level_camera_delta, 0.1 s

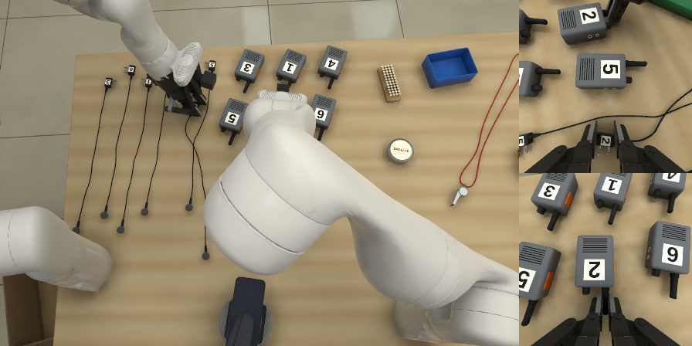R 42 892 388, 4 94 34, 99 0 -11, 7. L -137 892 471, 32 94 -11, -33 0 -95, 23. Camera 922, 0 95 33, 100 0 0

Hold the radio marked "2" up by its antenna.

R498480500500501501493 L497480496500499500491
